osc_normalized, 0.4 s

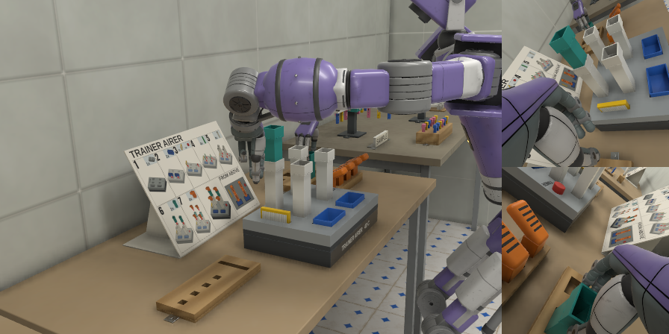R 495 -330 106, 1 0 -100, 34 94 0, 43, tips 15 17 125, 24 75 126, 7 75 125, -10 40 66. L 531 366 243, 0 0 -100, -19 98 0, 20, tips 15 -29 124, 23 -64 126, 6 -64 125, -10 -40 66. Base. Camera 299 1413 563, 22 -94 -27, -98 -22 -4

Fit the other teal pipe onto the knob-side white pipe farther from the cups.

[0.002, 0.025, 0.196, 0.000, 0.000, 0.000, 0.45, 0.006, 0.084, -0.032, -0.003, -0.062, -0.013, 0.003, -0.057, -0.022, 0.000, 0.000, -0.014, 0.000, 0.000, 0.000, 0.000, 0.000, 0.000, 0.57, 0.000, 0.000, 0.000, 0.000, 0.000, 0.000, 0.000, 0.000, 0.000, 0.000, 0.000, 0.000, 0.000, 0.000, 0.000]
